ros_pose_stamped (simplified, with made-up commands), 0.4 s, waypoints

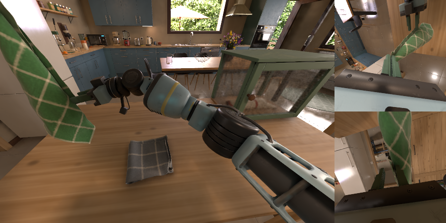R 622 243 1033, 7 97 -22, -100 7 0, 30. L 573 284 1304, 66 1 -75, -68 43 -60, 2. Base. Head -8 35. Camera 235 -12 1214, 81 -11 -57, -14 -99 0
right_pose: {position: {x: 0.6218, y: 0.2433, z: 1.0327}, orientation: {x: -0.531, y: 0.572, z: 0.426, w: 0.458}}
right_gripper: {position: 0.0299}
left_pose: {position: {x: 0.5735, y: 0.2838, z: 1.3037}, orientation: {x: -0.501, y: 0.790, z: -0.187, w: 0.300}}
left_gripper: {position: 0.0021}
base: {forward: 0.0000, left: 0.0000, turn_left: 0.000}
head: {pan: -0.141, tilt: 0.610}

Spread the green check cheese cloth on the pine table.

right_pose: {position: {x: 0.6233, y: 0.2523, z: 1.0304}, orientation: {x: -0.531, y: 0.572, z: 0.425, w: 0.458}}
left_pose: {position: {x: 0.5733, y: 0.2839, z: 1.3040}, orientation: {x: -0.501, y: 0.790, z: -0.187, w: 0.300}}
left_gripper: {position: 0.0000}
head: {pan: -0.140, tilt: 0.612}
